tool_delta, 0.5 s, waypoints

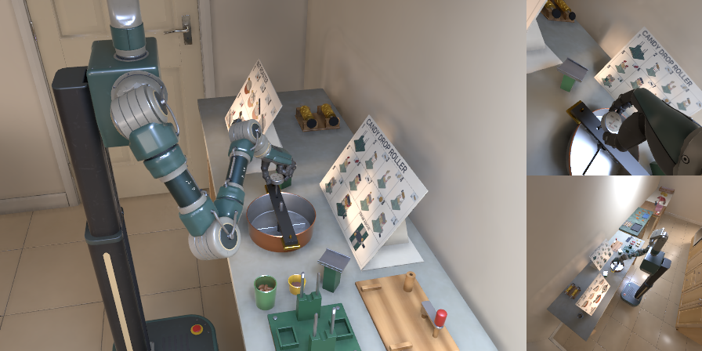R 41 889 1243, 1 100 1, 90 -2 44, 37, tips 15 20 124, 23 72 126, 6 72 125, -10 42 56, -22 41 51. Base. Camera 1048, 0 58 82, 100 0 0

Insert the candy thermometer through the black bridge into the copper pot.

R499500520500500501485t501514497i499493498m500494499r500500500l501500501 B500500500
